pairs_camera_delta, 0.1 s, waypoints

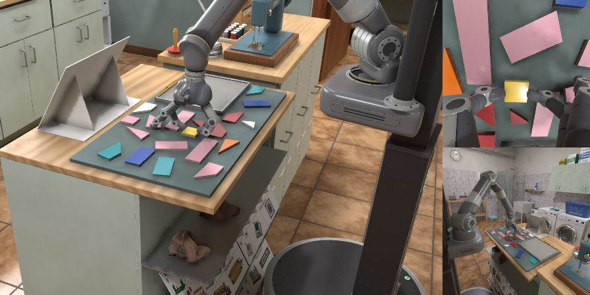R -94 -52 1607, -9 87 49, -93 -25 27, 38, tips 0 -32 158, 30 114 165, 0 30 161, -30 114 165. Base. Camera 756, 5 -88 -48

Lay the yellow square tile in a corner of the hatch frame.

position x=+6 y=-24 z=+3 rotation rx=-0.1 ry=+0.1 rz=+0.2 grip=-15 thumb thumb_x=+0 thumb_y=+1 thumb_z=+0 index index_x=+0 index_y=-1 index_z=+1 middle middle_x=+0 middle_y=-3 middle_z=-1 ring ring_x=+0 ring_y=-1 ring_z=+1 | base forward=+0 left=+0 turn_left=+0.0
